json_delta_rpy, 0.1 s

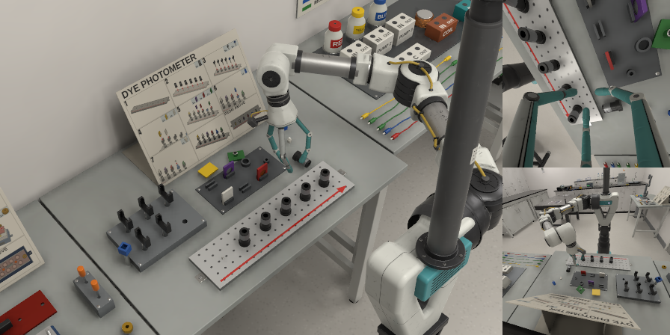R 560 -160 81, -27 -3 -96, 60 -79 -14, 42, tips 0 -27 199, 24 13 199, -24 14 199. Base. Camera -278 704 1406, 51 -43 -75, -65 -76 0

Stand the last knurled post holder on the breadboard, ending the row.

{"arm": {"position": {"x": 4.0, "y": -12.5, "z": -0.9}, "rotation": {"roll": 2.8, "pitch": 0.8, "yaw": 9.3}}}
